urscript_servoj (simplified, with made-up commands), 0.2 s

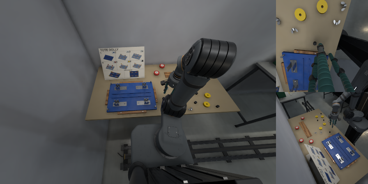R joints 13 8 -7 145 -12 49 5, 383 -100 133, 1 0 -100, -63 -77 -1, 53. Torso joints 731. Base. Camera 11 164 734, 56 -4 -83, -6 -100 0
servoj([0.2273, 0.1437, -0.1285, 2.5358, -0.2160, 0.8494, 0.0870])
rq_move(150)
set_torso([0.731])
set_base([0.000, 0.000, 0.0000])

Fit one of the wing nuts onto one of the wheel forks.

servoj([0.3482, 0.1907, -0.1393, 2.5543, -0.2324, 0.8467, 0.0450])
